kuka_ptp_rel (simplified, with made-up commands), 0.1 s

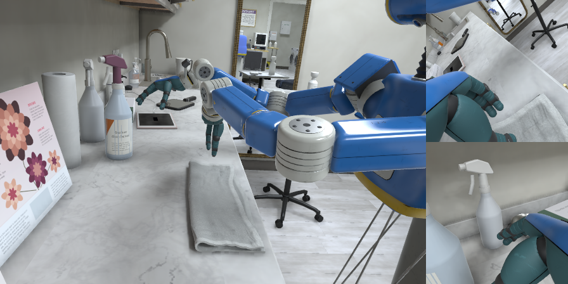R joints 48 49 -13 76 48 -59 68, 782 -331 1082, 45 58 -68, 79 -62 0, 96, tips 15 -12 123, 21 106 124, 4 106 125. L joints 80 23 -63 77 92 -62 -19, 558 -149 997, -1 0 -100, -11 99 0, 39, tips 15 -20 124, 21 -74 125, 4 -74 125. Torso joints 605. Base. Camera 596 762 1349, -4 -94 -34, -100 1 8

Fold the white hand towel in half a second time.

R: PTP_REL {A1 0.52, A2 -0.33, A3 -0.19, A4 -1.11, A5 0.05, A6 0.40, A7 -0.53}
L: PTP_REL {A1 0.50, A2 -0.01, A3 -1.21, A4 -0.38, A5 0.82, A6 1.02, A7 -0.21}
L: GRIP(38.5)
